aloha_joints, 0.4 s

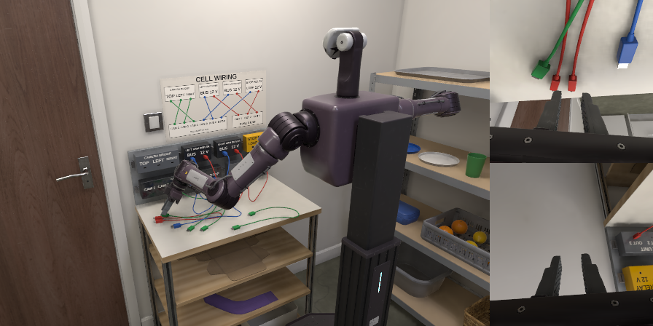R joints 78 102 -100 126 -19 -15 89, 486 -365 212, 75 15 -65, -19 98 0, 26. L joints 23 37 -11 71 -34 -77 108, 565 511 56, 16 52 -84, -96 29 0, 26. Torso joints 786. Base. Camera -778 851 792, 81 -45 -36, -49 -87 -2
[0.394, 0.650, -0.193, 1.233, -0.602, -1.350, 1.878, 0.23, 1.358, 1.786, -1.749, 2.200, -0.336, -0.258, 1.546, 0.23, 0.786, 0.000, 0.000, 0.000]

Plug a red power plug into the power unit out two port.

[0.428, 0.679, -0.286, 1.137, -0.521, -1.261, 1.862, 0.19, 1.358, 1.786, -1.749, 2.201, -0.336, -0.258, 1.546, 0.23, 0.786, 0.000, 0.000, 0.000]
